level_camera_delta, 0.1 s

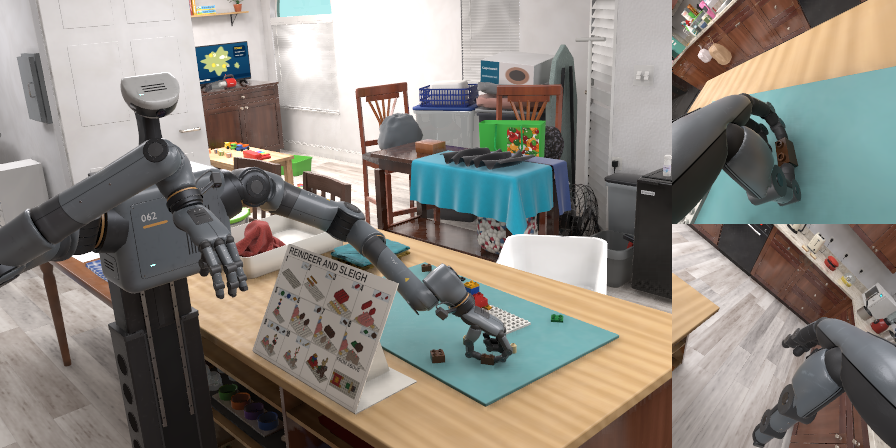R -244 453 1172, 0 100 0, 63 0 -78, 96, tips 17 -13 122, 29 106 123, 6 107 125, -18 107 121. L 304 845 1510, 0 100 0, -97 0 25, 16, tips 17 -23 108, 26 -67 109, 6 -43 75, -13 -40 66. Base. Camera 862, -2 30 95, 100 8 0

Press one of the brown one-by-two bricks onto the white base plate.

Rt500500500 L500494502500498501484t501492497i500508496m500500498r500500498 B500500500
